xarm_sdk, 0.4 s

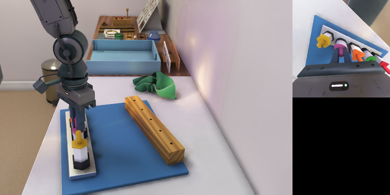R 421 -150 117, -1 1 -100, -52 86 1, 13. Base. Camera 427 -801 552, 24 84 -48, 97 -26 3
arm.set_servo_cartesian([421.0, -150.4, 117.1, 179.5, -0.2, -148.8])
arm.set_gripper_position(103)
base.move(0.0, 0.0, 0.0)

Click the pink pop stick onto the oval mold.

arm.set_servo_cartesian([420.4, -149.2, 99.3, 179.5, -0.1, -148.9])
arm.set_gripper_position(3)
base.move(0.1, 0.0, 0.0)
